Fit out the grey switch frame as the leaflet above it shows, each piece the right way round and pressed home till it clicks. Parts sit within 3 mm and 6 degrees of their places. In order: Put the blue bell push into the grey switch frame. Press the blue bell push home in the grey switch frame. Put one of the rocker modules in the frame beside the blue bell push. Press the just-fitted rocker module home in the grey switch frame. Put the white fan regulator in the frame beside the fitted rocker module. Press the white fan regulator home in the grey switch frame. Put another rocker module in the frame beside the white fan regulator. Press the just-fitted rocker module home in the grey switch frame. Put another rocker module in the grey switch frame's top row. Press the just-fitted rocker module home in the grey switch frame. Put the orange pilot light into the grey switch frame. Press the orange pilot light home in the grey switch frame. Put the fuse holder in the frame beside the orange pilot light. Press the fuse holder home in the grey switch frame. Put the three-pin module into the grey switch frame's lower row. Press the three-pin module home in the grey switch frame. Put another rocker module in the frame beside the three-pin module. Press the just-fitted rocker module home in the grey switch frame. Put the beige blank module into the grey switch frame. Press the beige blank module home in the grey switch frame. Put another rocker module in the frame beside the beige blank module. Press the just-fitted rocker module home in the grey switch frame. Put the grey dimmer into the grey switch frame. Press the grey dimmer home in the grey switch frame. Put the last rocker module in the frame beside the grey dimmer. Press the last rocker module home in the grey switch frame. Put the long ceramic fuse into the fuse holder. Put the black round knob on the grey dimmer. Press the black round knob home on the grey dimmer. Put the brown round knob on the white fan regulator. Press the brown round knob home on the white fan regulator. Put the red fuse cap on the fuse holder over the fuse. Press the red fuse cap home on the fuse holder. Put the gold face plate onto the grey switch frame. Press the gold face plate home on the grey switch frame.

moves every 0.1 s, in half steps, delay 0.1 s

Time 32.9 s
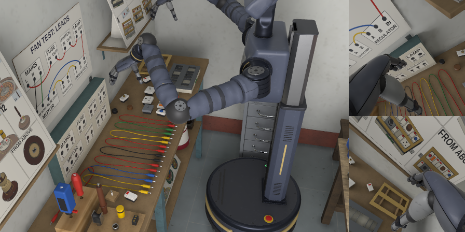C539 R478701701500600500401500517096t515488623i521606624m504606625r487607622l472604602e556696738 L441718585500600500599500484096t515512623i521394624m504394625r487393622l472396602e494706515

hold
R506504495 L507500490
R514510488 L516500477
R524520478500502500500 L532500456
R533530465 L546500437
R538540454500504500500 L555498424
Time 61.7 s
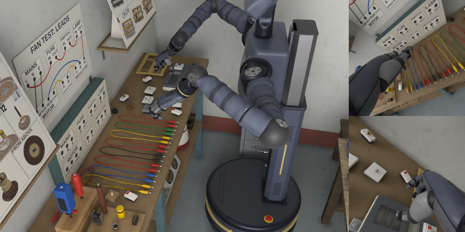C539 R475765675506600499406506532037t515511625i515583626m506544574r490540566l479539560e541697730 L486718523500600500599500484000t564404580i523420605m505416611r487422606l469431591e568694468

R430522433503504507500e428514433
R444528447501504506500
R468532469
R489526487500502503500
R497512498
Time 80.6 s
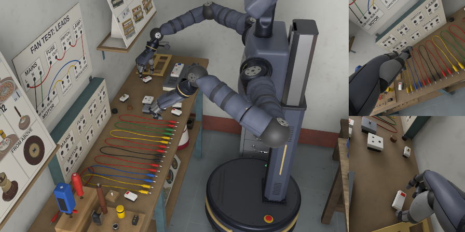C539 R450774684500600500428500431038t515511625i515583626m506544574r490540566l478539560e538705728 L486718523500600500599500484000t564404580i523420605m505416611r487422606l469431591e568694468

R501522498t500503500i500497500
R500518500t500510500i500489500
R500512500t500510500i500489500
Rt500510500i500495500
Rt500499499i500497499
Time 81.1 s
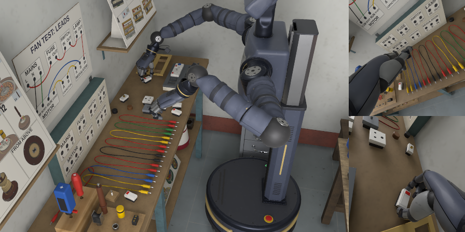C539 R451779684500600500428500431027t515518625i515575626m506544574r490540566l478539560e538707727 L486718523500600500599500484000t564404580i523420605m505416611r487422606l469431591e568694468

Rt501503499i501492499m500500499r500500499l501500499
Rt501508498i502486497m500500497r500500497l501500497
Rt501513498i502486497
R500498500i501488498m500500497r500500497l501500497
R502484501t501515498i501488498m500500497r500500497l501501497
R503466500500502500500m500500497
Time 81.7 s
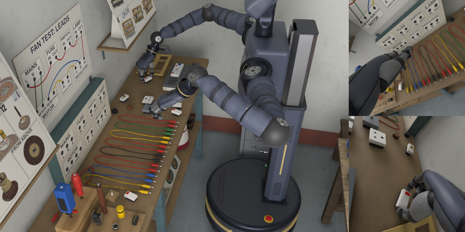C539 R451779684500600500428500431026t515517624i516572625m507544571r490540563l479539557e538707727 L486718523500600500599500484000t564404580i523420605m505416611r487422606l469431591e568694468

R510446497502510501500m500500497r500500497l500500498
R520432497503518502500t500513498m500500497r500501497l500500498e523446516
R536442494505528504500
R553464489508538503500m500500497r500501498l500501498
R559482486506544505500e541474522
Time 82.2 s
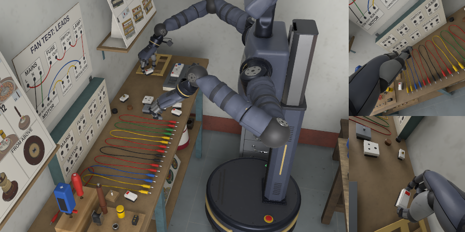C539 R455765683498600503419500442025t515518624i515573626m507544566r490540559l479540553e543696731 L486718523500600500599500484000t564404580i523420605m505416611r487422606l469431591e568694468

R559494486505546506500e538508522
R560500489506548505500t501513498m500501498r500501499l500501499e530526519
R567500486508554506500 Le500502500
R573502484509562509500
R573506484509562509500t502513498r500501499
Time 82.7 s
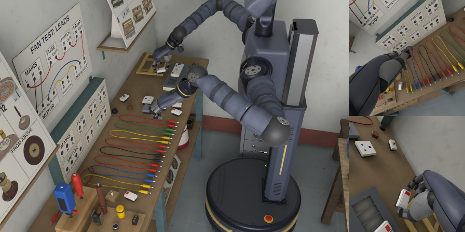C539 R473763679496599511401498483026t515518624i515573626m507545563r490541557l478541551e553697736 L486718523500600500599500484000t564404580i523420605m505416611r487422606l469431591e569693468

R563512484507554507500
R541524490506536505500e464512481
R521530495504518501500e472510485
R508520499
R503508500501502498500
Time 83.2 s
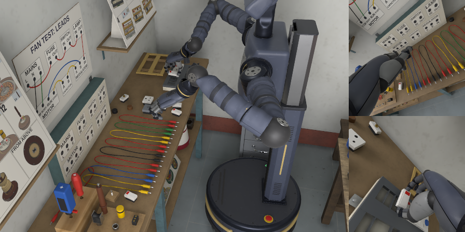C539 R487768676495598518403491523026t516518624i515573626m507545563r490542556l478541551e547701733 L486718523500600500599500484000t564404580i523420605m505416611r487422606l469431591e568694468

hold
hold
R501504506
R503506510
R503508507
